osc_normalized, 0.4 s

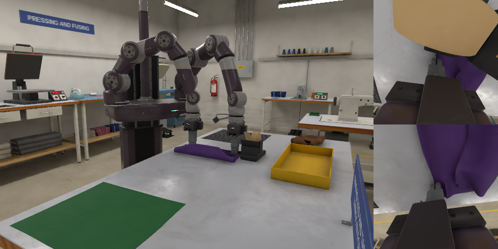R 297 89 873, 1 -2 -100, 55 -84 2, 2. L 470 198 873, 1 -2 -100, 55 -84 3, 2. Base. Camera 1305 -525 1195, -85 49 -19, 50 87 0

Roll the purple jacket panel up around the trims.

[0.013, -0.014, 0.050, 0.010, 0.015, 0.001, 1.00, 0.009, -0.018, 0.056, 0.006, 0.016, 0.000, 1.00, 0.000, 0.000, 0.000]
